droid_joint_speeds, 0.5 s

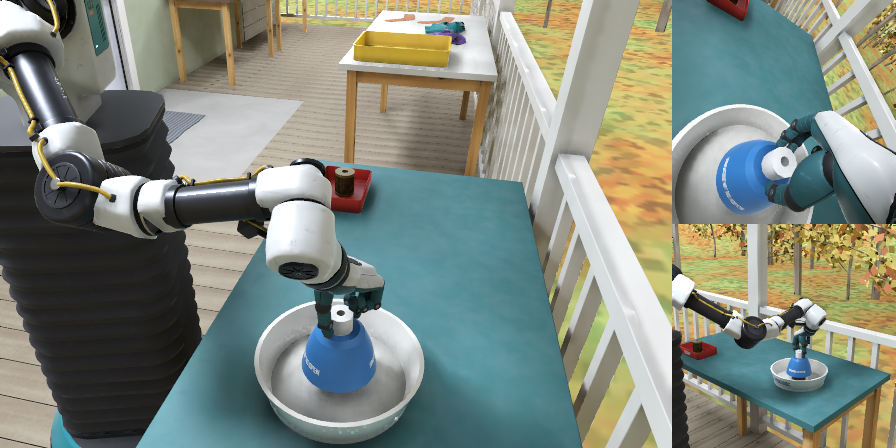R joints 30 46 67 73 -85 -61, 486 -495 136, 0 0 -100, 68 73 0, 42, tips 15 18 125, 24 75 125, 7 75 125, -10 40 66, -22 39 59. Torso joints 413. Base. Camera 410 -1043 642, 10 84 -53, 99 -10 2

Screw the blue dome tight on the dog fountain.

[0.20, -0.07, -0.26, -0.08, -0.20, -0.35, 0.56, 0.000, 0.000, 0.000, 0.000, 0.000, 0.000, 0.000, 0.000, 0.000, 0.000, 0.000, 0.000, 0.000, 0.000, 0.000, 0.000, 0.000, 0.000, 0.000]
